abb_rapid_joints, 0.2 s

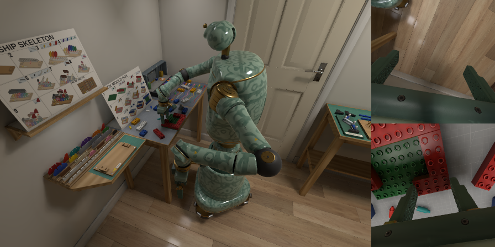R joints 73 18 -83 99 100 -111 126, 437 -33 48, 0 0 -100, 19 98 0, 56. L joints -62 54 56 135 101 -102 44, 216 470 84, 0 0 -100, 0 100 0, 110. Torso joints 280. Base. Camera 121 941 792, 14 -78 -61, -98 -18 0
T_ROB_R: MoveAbsJ [72.6,18.1,-83.4,98.6,100.3,-111.3,125.5], vmax, fine, tool0;
T_ROB_R: g_MoveTo 55.7;
T_ROB_L: MoveAbsJ [-61.8,54.1,55.6,134.6,100.6,-101.5,44.5], vmax, fine, tool0;
T_ROB_L: g_MoveTo 110.0;
Set_torso [280.1];
Set_base [0.0,0.0,0.0];

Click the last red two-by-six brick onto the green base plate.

T_ROB_R: MoveAbsJ [77.9,13.3,-84.4,96.1,105.7,-112.7,138.4], vmax, fine, tool0;
T_ROB_R: g_MoveTo 45.9;
T_ROB_L: MoveAbsJ [-61.7,54.2,55.6,134.5,100.5,-101.5,44.4], vmax, fine, tool0;
Set_base [0.2,0.0,0.0];
